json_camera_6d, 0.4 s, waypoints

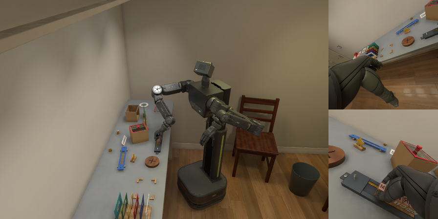R -50 263 1891, -1 98 19, -100 -2 9, 9, tips 12 23 105, 13 54 105, 6 36 61, -8 34 54, -18 33 49. L 287 210 1518, 2 86 51, 91 -23 35, 81, tips 13 10 103, 18 -89 104, 3 -90 105, -11 -90 102, -24 -88 86. Base. Camera 2079, -2 -86 -50
{"right": {"position": [-0.050, 0.263, 1.891], "rotation": [-0.094, 0.191, -0.977, -0.996, -0.023, 0.091], "gripper": 0.009, "thumb": [0.012, 0.023, 0.105], "index": [0.013, 0.054, 0.105], "middle": [0.006, 0.036, 0.061], "ring": [-0.008, 0.034, 0.054], "little": [-0.018, 0.033, 0.049]}, "left": {"position": [0.287, 0.210, 1.518], "rotation": [-0.420, -0.452, 0.787, 0.907, -0.228, 0.354], "gripper": 0.081, "thumb": [0.013, 0.010, 0.103], "index": [0.018, -0.089, 0.104], "middle": [0.003, -0.090, 0.105], "ring": [-0.011, -0.090, 0.102], "little": [-0.024, -0.088, 0.086]}, "base": [0.000, 0.000, 0.000]}

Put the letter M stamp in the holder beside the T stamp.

{"right": {"position": [-0.049, 0.266, 1.894], "rotation": [-0.093, 0.191, -0.977, -0.996, -0.023, 0.090], "gripper": 0.006, "thumb": [0.012, 0.026, 0.104], "index": [0.014, 0.051, 0.105], "middle": [0.006, 0.036, 0.061], "ring": [-0.008, 0.034, 0.053], "little": [-0.018, 0.033, 0.048]}, "left": {"position": [0.287, 0.210, 1.518], "rotation": [-0.420, -0.452, 0.787, 0.907, -0.227, 0.354], "gripper": 0.081, "thumb": [0.013, 0.010, 0.103], "index": [0.018, -0.089, 0.104], "middle": [0.003, -0.090, 0.105], "ring": [-0.011, -0.090, 0.102], "little": [-0.024, -0.088, 0.086]}, "base": [0.000, 0.000, 0.000]}
